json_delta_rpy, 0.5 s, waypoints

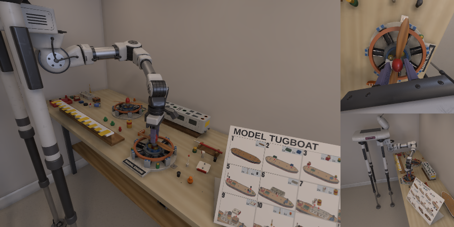R 434 -402 96, -1 0 -100, -91 -40 1, 36. Base. Camera -42 -804 501, 75 52 -41, 60 -80 8

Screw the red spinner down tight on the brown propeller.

{"arm": {"position": {"x": 0.5, "y": 0.5, "z": 39.7}, "rotation": {"roll": -0.1, "pitch": 0.1, "yaw": 0.0}, "grip": 0.55}, "base": {"forward": -0.1, "left": -0.1, "turn_left": 0.0}}
